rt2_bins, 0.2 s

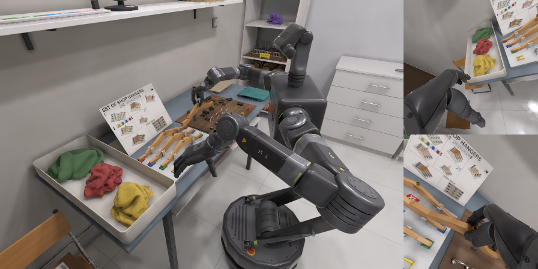R 474 -277 205, 0 0 -100, 92 -39 0, 9, tips 15 35 124, 24 59 125, 7 58 126, -10 42 56, -22 42 51. L 355 381 295, 0 0 -100, -100 0 0, 96, tips 15 12 123, 21 -106 124, 4 -106 125, -13 -107 122, -28 -104 102. Base. Camera 250 896 806, 14 -81 -57, -99 -17 0

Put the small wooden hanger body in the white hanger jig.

0 133 166 128 129 128 127 255 128 128 128 128 128 128 128 128 128 128 128 128 128 128 128 128 128 128 128 128 128 0 128 128 128 128 128 128 128 128 128 128 128 128 128 128 128 128 128 128
